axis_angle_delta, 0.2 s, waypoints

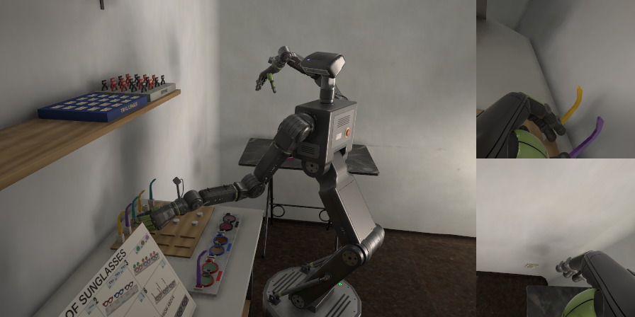R 481 -178 453, 0 0 -100, 100 0 0, 96, tips 15 -12 123, 21 106 124, 4 106 125, -13 107 122, -28 104 102. L 381 770 79, 82 48 -31, 51 -86 0, 21, tips 15 -29 124, 24 -65 125, 6 -65 125, -10 -40 66, -21 -39 59. Base. Camera -700 1477 782, 60 -72 -34, -77 -64 1

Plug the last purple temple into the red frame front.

right position: 0.0 0.0 0.0
left position: 2.0 1.1 -0.9; rotation: 0.70 0.41 0.58 0.9; gripper: 2.1; thumb: 0.0 0.0 0.0; index: 0.0 0.0 0.0; middle: 0.0 0.0 0.0; ring: 0.0 0.0 -0.1; little: 0.0 0.0 -0.1
base: 0.0 0.0 0.0
